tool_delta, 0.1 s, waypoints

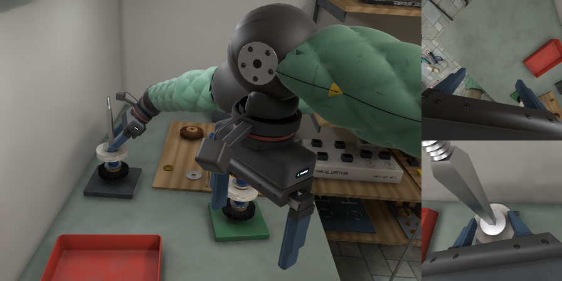R -283 611 1075, -68 71 -17, -24 0 97, 68. L 66 302 349, 0 100 0, -61 0 79, 110. Base. Camera 777, 3 48 88, 100 -6 0

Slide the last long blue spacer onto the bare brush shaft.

R500500473499501500500 L499499500500500500500 B500500500
